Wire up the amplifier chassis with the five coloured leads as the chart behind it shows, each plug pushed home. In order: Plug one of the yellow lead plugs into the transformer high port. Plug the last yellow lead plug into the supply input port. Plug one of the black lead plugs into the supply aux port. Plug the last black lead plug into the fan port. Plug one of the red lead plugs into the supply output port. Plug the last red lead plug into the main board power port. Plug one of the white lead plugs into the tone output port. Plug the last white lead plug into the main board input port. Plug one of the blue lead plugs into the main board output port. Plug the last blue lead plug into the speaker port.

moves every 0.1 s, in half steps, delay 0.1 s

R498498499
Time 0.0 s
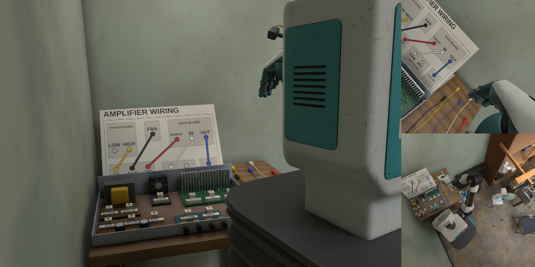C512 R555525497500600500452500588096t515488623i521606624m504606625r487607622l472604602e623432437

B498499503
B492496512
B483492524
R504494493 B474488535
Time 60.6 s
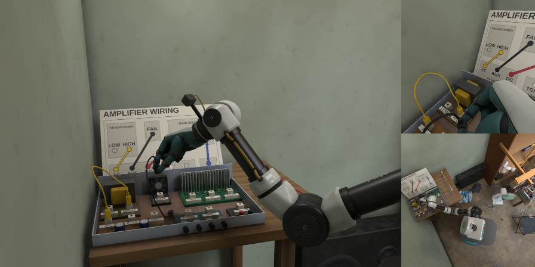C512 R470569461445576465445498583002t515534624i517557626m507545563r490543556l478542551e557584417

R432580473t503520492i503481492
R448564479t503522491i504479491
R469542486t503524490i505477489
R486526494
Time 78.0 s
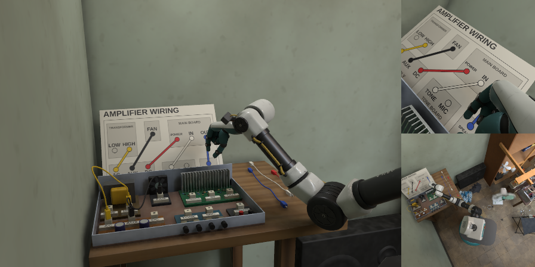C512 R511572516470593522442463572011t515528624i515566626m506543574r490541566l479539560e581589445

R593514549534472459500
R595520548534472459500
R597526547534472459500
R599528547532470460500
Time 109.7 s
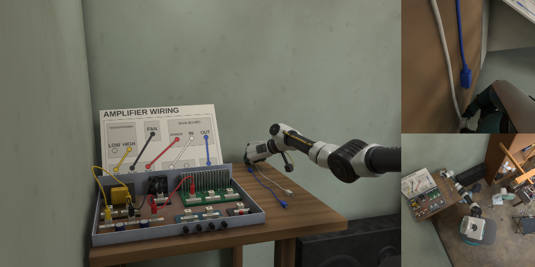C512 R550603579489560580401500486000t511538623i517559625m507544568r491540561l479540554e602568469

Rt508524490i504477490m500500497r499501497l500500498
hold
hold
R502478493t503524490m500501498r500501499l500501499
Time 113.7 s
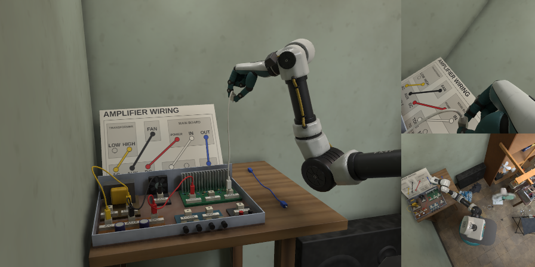C512 R525527501459587528431451553000t516537624i516559625m507545563r490543556l478542551e581571458

R488542489486508508500
R495532491479506508500
R501522487476506509500t501524490
R506520477469506509500
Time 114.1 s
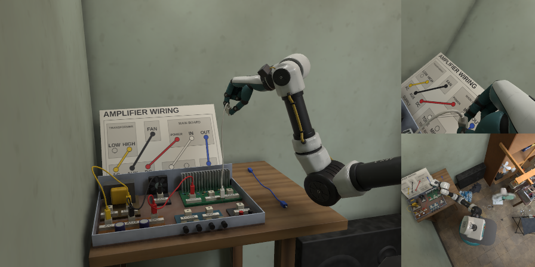C512 R522536499456587521437453562000t516537624i516559625m507545563r490543556l478542551e583578455

R508526462465508508500
R512538447462508505500
R513548436460510505500
R515556429459510503500t504523490i504476489
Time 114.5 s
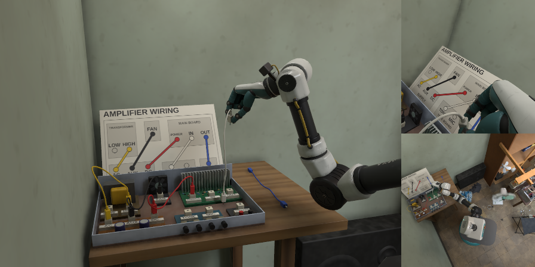C512 R523542492451587504443465575000t514537624i516559625m507545563r490543556l478542551e587581455

R513558428459510503500
R499554430461510501500
R480548435463510500500
R450546441469510500500t506523491
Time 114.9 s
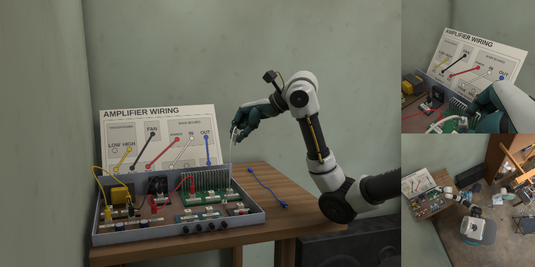C512 R525553478449584484450486585000t513538623i518559625m507545563r490543556l478542551e590590451

R430548449475508501500
R416560459481506499500
R412570467487504499500t508523491
R410582467
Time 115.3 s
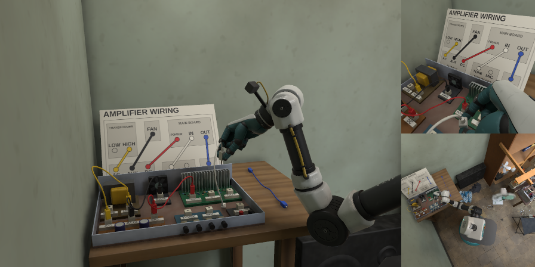C512 R513563468447580472455502589000t513538623i518559625m507545563r490543556l478542551e577595434

R411584465
R425576469
R441564475
R465544487
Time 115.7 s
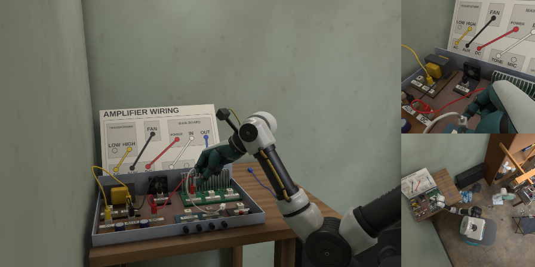C512 R496580462447579470455505589000t515537624i518559625m507545563r490543556l478542551e570599416

R483528492
hold
R499502498
hold
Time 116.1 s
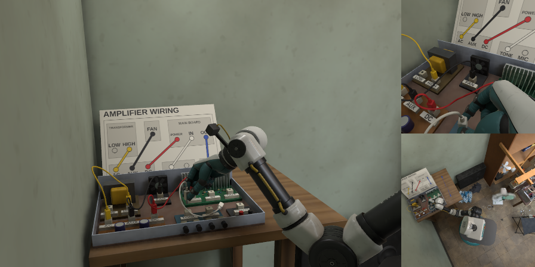C512 R491587461447579470456504589000t515537624i518559625m507545563r490543556l478542551e570601411

hold
R501496498t506524490
hold
R500496500
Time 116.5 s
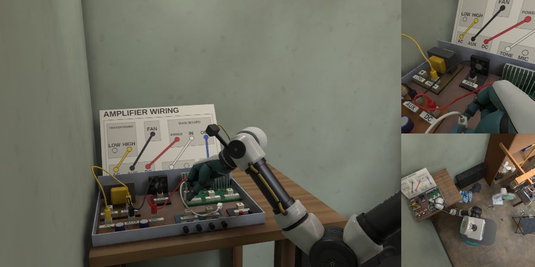C512 R491587461447579470456504590000t516537624i518559625m507545563r490543556l478542551e570601411

hold
R500496500
hold
hold
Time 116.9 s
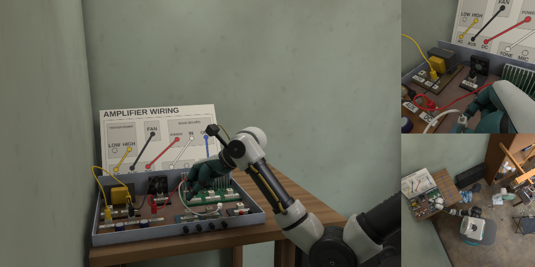C512 R491587461447579470456504590000t517537624i518559625m507545563r490543556l478542551e570601412

hold
R505508495504500501500
R508518492508500500500
R506522492508500500500
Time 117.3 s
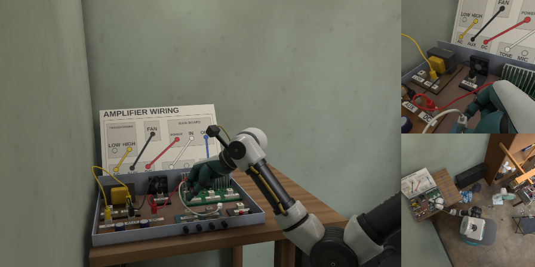C512 R491588461447580472456502590000t517537624i518559625m507545563r490543556l478542551e571601411

R501510496
R500506500
R498504501
R500504500
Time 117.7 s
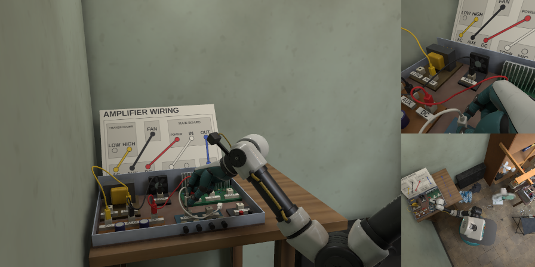C512 R492591461447581474456500590000t517537624i518559625m507545563r490543556l478542551e572603409

R499502498
hold
hold
hold
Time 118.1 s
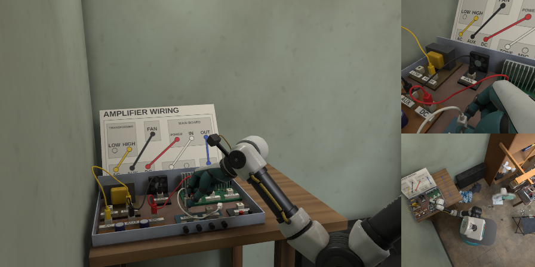C512 R491592461447581474456500590000t518537624i518559625m507545563r490543556l478542551e573604409

hold
hold
R499498498
hold
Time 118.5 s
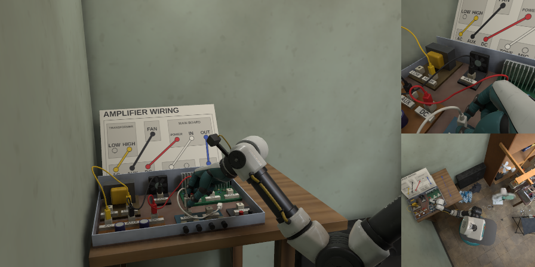C512 R491592461447581474456500590000t518537624i518559625m507545563r490543556l478542551e573604409

hold
hold
R501498496
R501504496t504530485i504470484
R502508493t504532484i504469483
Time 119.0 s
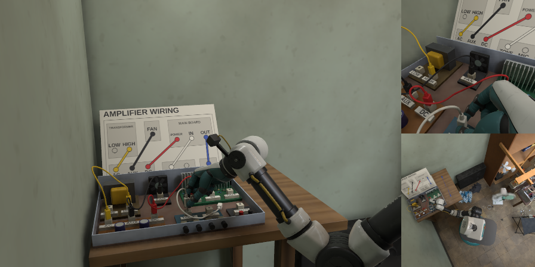C512 R491592461447581474456500590000t518537624i518559625m507545563r490543556l478542551e573604409

R502512493i505468483
R502514493i506469483
R502516491
R502520491
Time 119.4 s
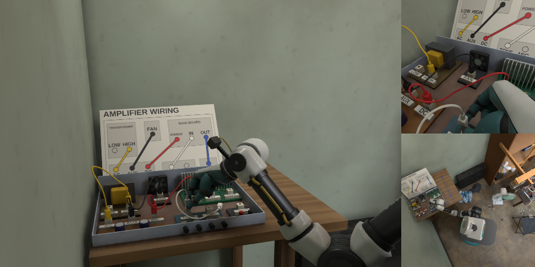C512 R491594461446580474456499590000t519538624i516559625m507545563r490543556l478542551e574605408

R502522491
R502524491t501531484
hold
hold
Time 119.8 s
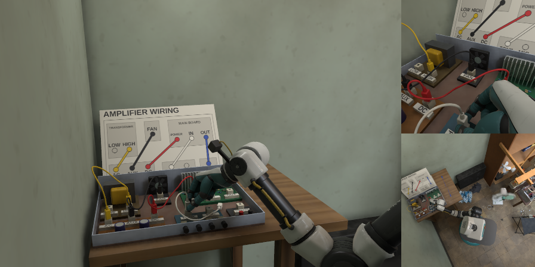C512 R492595461446580475456499590000t520538624i516559625m507545563r490543556l478542551e575606407

Rt499530485i506468483
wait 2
R500510494t499516494i503482493
R499504496t500501500i499500500
R499502498t500498500i499502500
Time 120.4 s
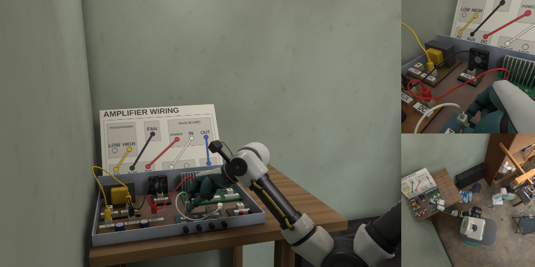C512 R492595460446580475456499590000t520538624i517560625m507545563r490543556l478542551e575606407

R504498499t500496500i499504500
R511482503t498493500i500505500m500500502r500499502l500499501
R523466508502498499500t496492500i500506500m500497504r500497503l500500503
R531450514510492493500t496494500i500502500m500499507r500498506l500499504
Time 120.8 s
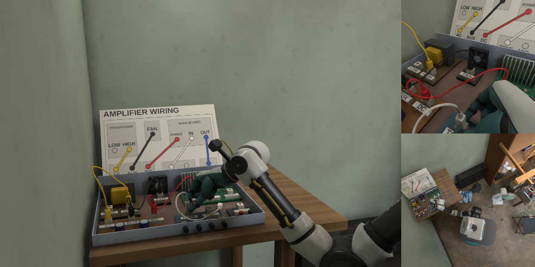C512 R493595461447581474456500590007t520532624i516565625m507545564r490542557l478541552e575606408

R538444516520482484500t496497500m500500504r500499504l501497504
R535446515530474475500m500501506r500500503l501498505
R529456515535468469500m500500505r500500502
R525464514538466466500r500500502
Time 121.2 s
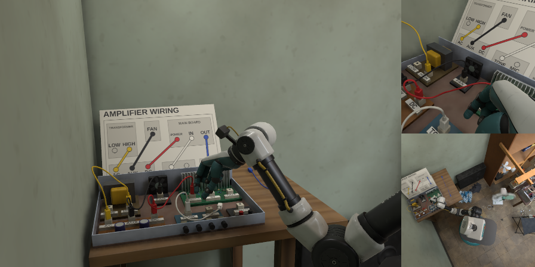C512 R500585465460589480444493583012t515528624i516566625m507543571r490540562l479539557e573602415

R525468514541466468500r500500502l500500502
R524476512539466468500r500500502
R522482510539466468500r500500502
R519492509541466468500r500500502
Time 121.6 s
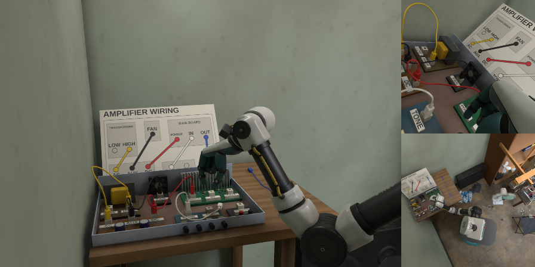C512 R506581469483599499425488565012t515528624i516566625m507543574r490540565l479539560e568596418

R517500508541466468500
R516510506540466466500
R514516504538466466500
R511524501537468469500
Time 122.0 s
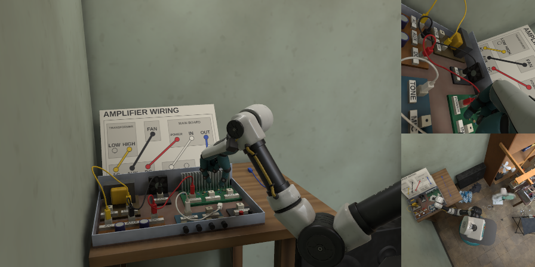C512 R510581472503597524410492543012t515528624i516566625m507543574r490540566l479539560e565595415

R508530500534472474500
R506536498522482483500
R506538498512490490500
R504524501
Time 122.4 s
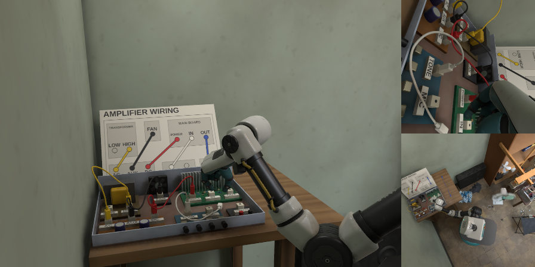C512 R511588473512590543404500527012t515528624i516566625m507543574r490540566l479539560e566598409

R502508499
hold
hold
R501502498506498498500
R502508499510496497500
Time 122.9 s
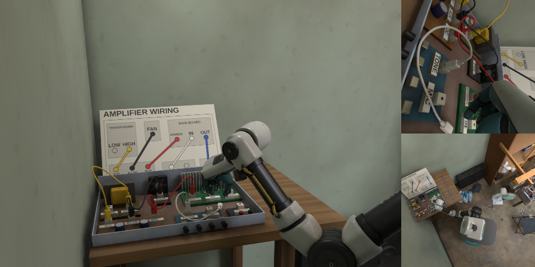C512 R511590473512589544404500526012t515528624i516566625m507543574r490540566l479539560e568600408

R502518501514492498500
R502522501516492498500
R502526501516492498500
R502524499512494497500
